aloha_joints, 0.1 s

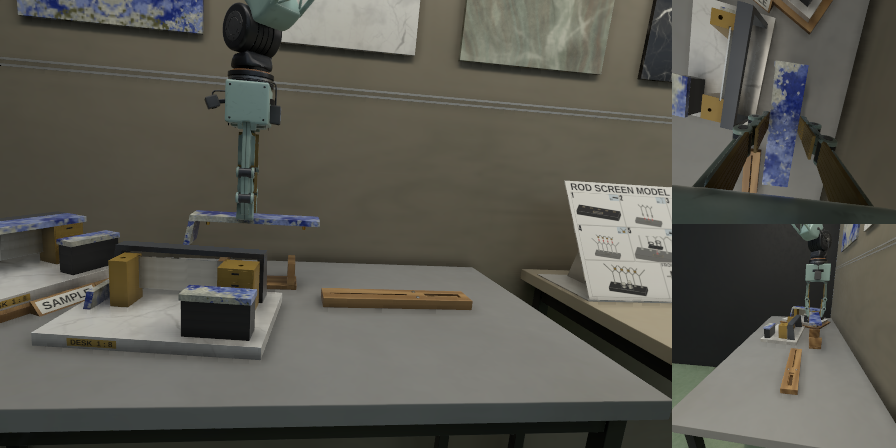R joints 47 59 65 0 56 -47, 712 -727 1026, 1 0 -100, 0 -100 0, 57. Torso joints 266. Camera 627 94 1151, -12 -97 -19, -99 11 7
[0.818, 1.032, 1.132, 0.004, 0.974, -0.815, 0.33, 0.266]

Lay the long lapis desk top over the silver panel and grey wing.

[0.779, 0.987, 1.145, -0.006, 1.009, -0.748, 0.25, 0.266]
